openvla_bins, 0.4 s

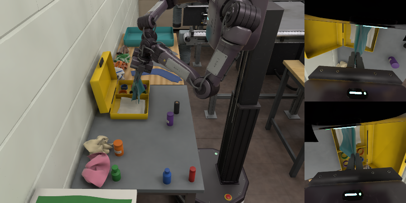R -83 -176 1391, -33 76 57, -94 -28 -17, 3. L -86 -115 1307, -33 77 55, 94 28 18, 4. Base. Camera 905, -2 -81 -59

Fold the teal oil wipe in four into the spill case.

105 130 129 128 121 140 2 105 129 130 130 122 140 7 128 128 128
